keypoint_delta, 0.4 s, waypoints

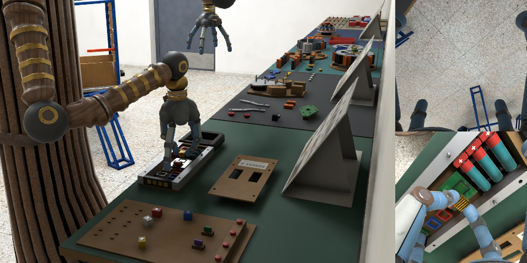R -54 566 1353, 6 100 4, 93 -4 -37, 15, tips 0 -17 179, 116 0 177, 0 17 178, -116 0 176. L 53 403 2317, 0 100 0, -35 0 -94, 195, tips 0 110 179, 110 0 179, 0 -110 179, -110 0 179. Base. Camera 619, 0 35 94, 100 1 0

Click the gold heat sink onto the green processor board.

R498504510514499495486500506t500506496i499500500m500491496r500500501 L500499500499501500499501500 B500500500
